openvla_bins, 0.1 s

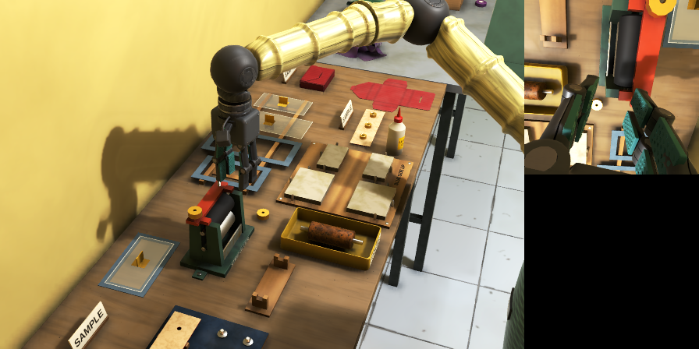R -52 -3 1335, 0 82 58, -84 -32 45, 42. Camera 931, 0 -82 -58

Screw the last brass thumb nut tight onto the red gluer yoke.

135 127 136 128 96 106 95
